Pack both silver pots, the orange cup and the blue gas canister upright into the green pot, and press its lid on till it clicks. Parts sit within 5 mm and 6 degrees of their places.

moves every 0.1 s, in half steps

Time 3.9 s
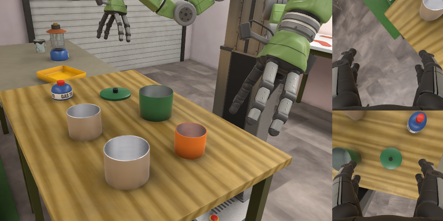C527 R446560537491597477427509567126t518426647i518574647m482574647r482426647e518536562 L536554356460587471508534594126t518574647i518426647m482426647r482574647e577538439

R501500503 L501498503
R501500503500496500500t500505500i500495500m500495500r500505500 L496500507
R501498503501492503500 L489506512501500498500
R501498503502484505500 L471516523504500493500
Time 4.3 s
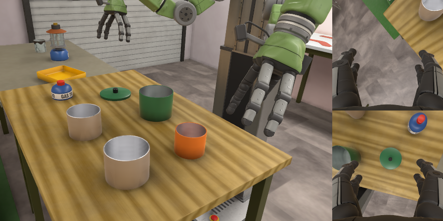C527 R446560537491597477424508564122t518431647i518569647m482569647r482431647e518536562 L534555358461588472508534594126t518574647i518426647m482426647r482574647e577539439

R501500503502474505500t500504501i500493502m500493502r500507502 L454526538508500490500
R501500503503470506500t500516503i500476504m500476504r500524504 L439534548510500487500
R501498503502468508500t500501501i500496501m500496501r500504501 L431540555510500485500
R502500501502468508500t500509501i500485501m500485501r500515501 L427544558510500485500
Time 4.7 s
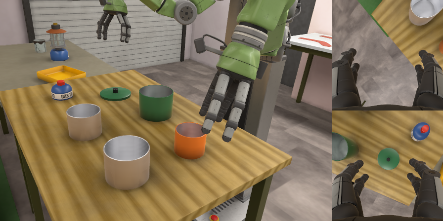C527 R446560537491597477412503547098t518440649i518555650m482555650r482445650e518535562 L522562367469592478511527596126t518574647i518426647m482426647r482574647e570540443

R501500503502468508500t500492498i500513497m500513497r500487497 L427544558510500485500
R501498503502468508500t500494498 L429542559510500485500
R502498501503468506500i500513497m500513497r500487497 L429542559510500485500
R502498501503468506500 L428544556510500485500
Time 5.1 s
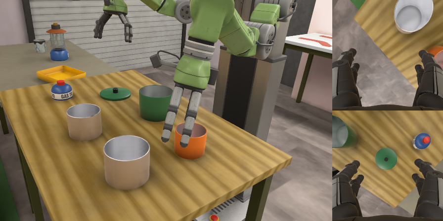C527 R446560537491597477402496521117t518433647i518566647m482566647r482434647e519534562 L504574381482597486513516598126t518574647i518426647m482426647r482574647e561539447

R502498501502468508500 L428544556510500485500
R502500501502470508500 L427544558512502486500
R501498503502470508500 L428542556512502486500
R501498503502474505500 L433540554510500487500
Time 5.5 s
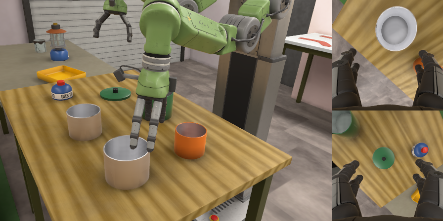C527 R445559537491597477401490498119t518432647i518567647m482567647r482433647e520533562 L488584393494600495515506599126t518574647i518426647m482426647r482574647e549535448

R502498501503482504500 L440536551509500489500
R503500502501490503500 L454528538507500492500
L471516523505500496500
L486508513
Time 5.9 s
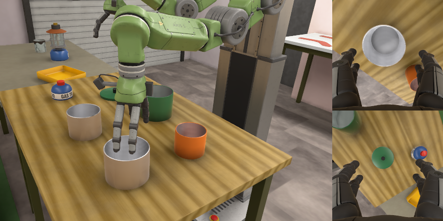C527 R445560537491597477401489491119t518432647i518567647m482567647r482433647e520533562 L479590400500600500515500599126t518574647i518426647m482426647r482574647e540530448

L497500505500500500500
hold
hold
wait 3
R503498502
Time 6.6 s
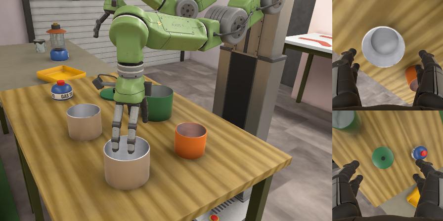C527 R445560537491597477401489491119t518432647i518567647m482567647r482433647e520533562 L479590401500600500515500599126t518574647i518426647m482426647r482574647e540530449

hold
L503498502
hold
hold
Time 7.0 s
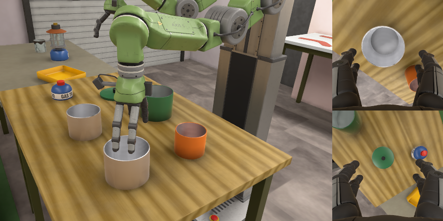C527 R446559537491597477401489491119t518432647i518567647m482567647r482433647e520532562 L479590401500600500515500599126t518574647i518426647m482426647r482574647e540530449

L497508496
L493518492
L490532490
L488542489t500497500i500503500m500503500r500497500
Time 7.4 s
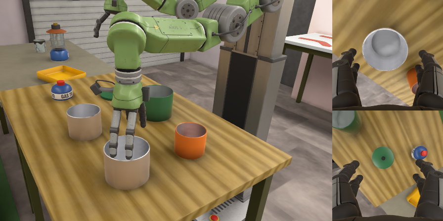C527 R446559537491597477401489491119t518432647i518567647m482567647r482433647e520532562 L477594399500600500515500599126t518574647i518426647m482426647r482574647e538528447

L492536493t500492500i500509500m500509500r500491500
L498524499t500488500i500512500m500512500r500488500
L503512502t500489500i500511500m500511500r500489500
Lt500492500i500504500m500504500r500496500
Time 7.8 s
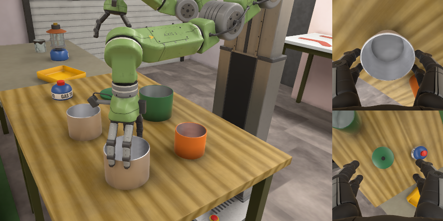C527 R446560537491597477401489491119t518432647i518567647m482567647r482433647e520532562 L476600398500600500515500599109t518563647i518437647m482437647r482563647e536526446

Lt500502501i500502501m500502501
Lt500500502i500510502m500510502r500491502
Lt500494502i500518502m500519502r500483502
Lt500490502i500519502m500519502r500480502
Li500517502m500517502
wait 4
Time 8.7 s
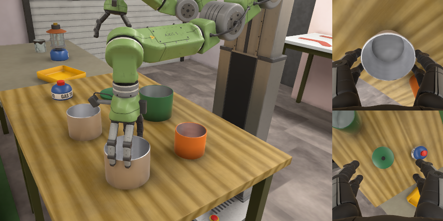C527 R446559537491597477401489491119t518432647i518567647m482567647r482433647e520532562 L476600398500600500515500599107t519563648i518440647m482439647r482562647e536527446

L502488501
L502476505500502500500
L504462521500504500500e512518516
L512450541500504500500e517532528
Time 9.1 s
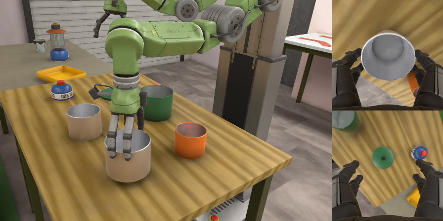C527 R446560537491597477401489491119t518432647i518567647m482567647r482433647e520533562 L477595401500600500517500599107t519563648i518440647m482440647r482562647e538529447

R503498502 L516446566500506500500
L517446585500506500500
L521448594501506498500
L520448596501508498500
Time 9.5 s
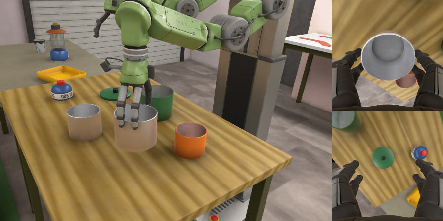C527 R446559537491597477401489491119t518432647i518567647m482567647r482433647e520532563 L480585417499600499521501598107t519563648i518440647m482440647r482562647e544537458

L520450596501508498500
L520454596501506498500
L519460597503506499500
L520464600503508499500
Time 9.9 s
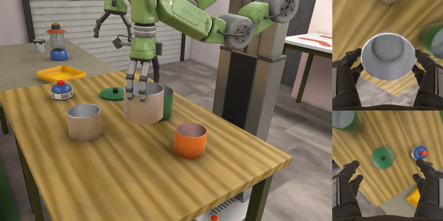C527 R446560537491597477401489491119t518432647i518567647m482567647r482433647e520532562 L484574441499600499527501596107t519563648i518440647m482440647r482562647e551537469

L522472604501508498500
L523482607501508498500
L523490607503506499500
L523494607503506499500
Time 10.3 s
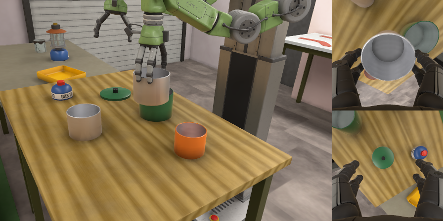C527 R446559538491597477401489491119t518432647i518567647m482567647r482433647e520532562 L489571464499600499532501595107t519563648i518440647m482440647r482562647e559535479

L522498606501508498500
L522502601501508498500
L520502591503506499500
L517500573503504499500
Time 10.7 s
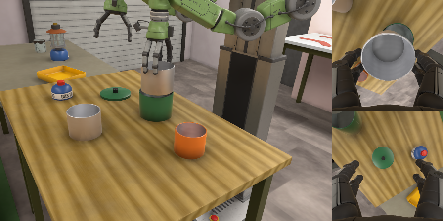C527 R446560538491597477401489491119t518432647i518567647m482567647r482433647e520532562 L493571485499600499537501593107t519563648i518440647m482440647r482562647e566534486

L511498550
L509500530503502499500
L506500515
hold
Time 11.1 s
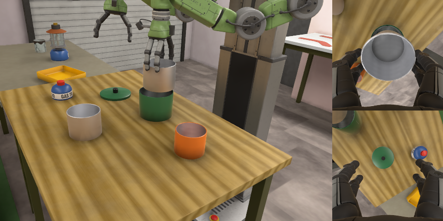C527 R446560537491597477401489491119t518432647i518567647m482567647r482433647e520533562 L494571490500600500538500592107t519563648i518440647m482440647r482562647e567534488

hold
hold
L497504501r500479503
L492510502
L492516502
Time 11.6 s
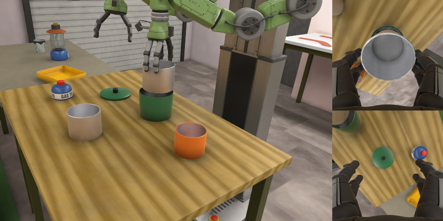C527 R446559538491597477401489491119t518432647i518567647m482567647r482433647e520533562 L493573491500600500538500592107t519563648i518440647m482439647r482562647e566534488

L492520502e497506501
L497524501e502504501
L502530501e507506499
L503544499e509514500
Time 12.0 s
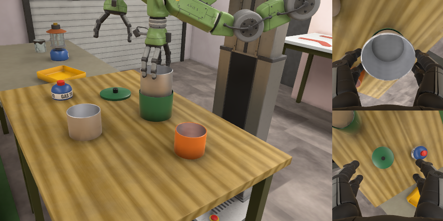C527 R446560537491597477401489491119t518432647i518567647m482567647r482433647e520532562 L492579491501600500538500592107t519563648i518440647m482439647r482562647e566536488

Re498500499 L503554499e507524499
L503558499
L502552501
L502538501
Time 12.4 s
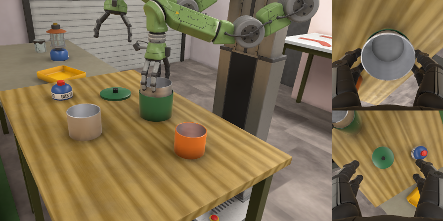C527 R446559537491597477401489491119t518432647i518567647m482567647r482433647e520533562 L492591491500600500538500592107t519563648i518440647m482439647r482562647e567541488

L502524501
L502510501
hold
hold
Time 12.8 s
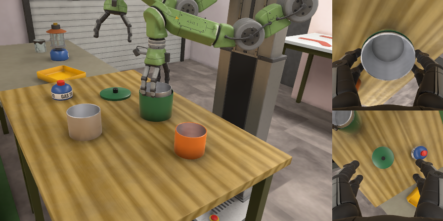C527 R446560538491597477401489491119t518432647i518567647m482567647r482433647e520533562 L491595491500600500538500592107t519563648i518440647m482439647r482562647e568542488

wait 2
L503498499t500496501i500508501m500509501r500490501
Lt500501500i500500501m500500501r500500501
Li500499500m500499500r500501500
Lt500501500i500499500m500498500r500501500
Lt500502500i500498500m500498500r500502500
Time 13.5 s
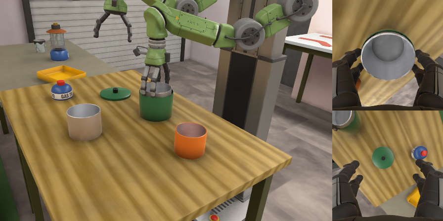C527 R446560537491597477401489491119t518432647i518567647m482567647r482433647e520533562 L491595491500600500538500592111t519565648i518438647m482438647r482564647e568542488

Lt500503500i500497500m500497500r500502500
Li500497500m500497500r500502500
Li500497500m500497500
Lt500500499r500501500
Li500498499
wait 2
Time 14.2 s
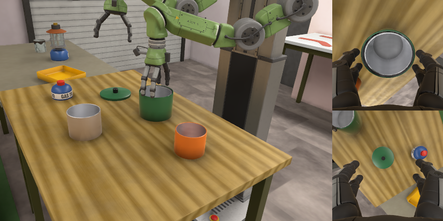C527 R446560537491597477401489491119t518432647i518567647m482567647r482433647e520533562 L491594491500600500538500592119t519568647i518433647m482433647r482567647e568542488

R497500489502498501500t500501500i500499500m500499500r500501500 L503488499
R489504475503494502500 L505474496t500497500i500503500m500501500r500498500
R475508454504486500500 L515468474t500494500i500505500m500503499r500496500
R464512432506482501500 L527472447i500505500
